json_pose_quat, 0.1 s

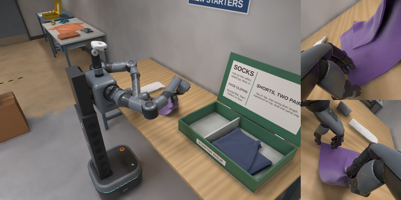R 500 -296 129, -1 0 -100, 4 100 0, 0, tips 15 35 123, 24 49 125, 6 47 125, -13 48 121. L 404 -168 34, 7 4 -100, -87 -48 -8, 37, tips 17 -20 124, 26 -73 125, 6 -73 125, -15 -74 121. Base. Camera -310 -1376 1076, 40 72 -56, 85 -52 -6
{"right": {"position": [0.500, -0.296, 0.129], "rotation": [0.003, -0.021, -1.000, 0.000], "gripper": 0.000, "thumb": [0.015, 0.035, 0.123], "index": [0.024, 0.049, 0.125], "middle": [0.006, 0.047, 0.125], "ring": [-0.013, 0.048, 0.121]}, "left": {"position": [0.404, -0.168, 0.034], "rotation": [0.035, -0.861, 0.508, -0.019], "gripper": 0.037, "thumb": [0.017, -0.020, 0.124], "index": [0.026, -0.073, 0.125], "middle": [0.006, -0.073, 0.125], "ring": [-0.015, -0.074, 0.121]}, "base": [0.000, 0.000, 0.000]}

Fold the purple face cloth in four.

{"right": {"thumb": [0.023, 0.074, 0.102], "index": [0.022, 0.025, 0.111], "middle": [0.006, 0.035, 0.117]}, "left": {"position": [0.404, -0.171, 0.025], "rotation": [0.035, -0.858, 0.511, -0.019], "index": [0.026, -0.074, 0.125]}}
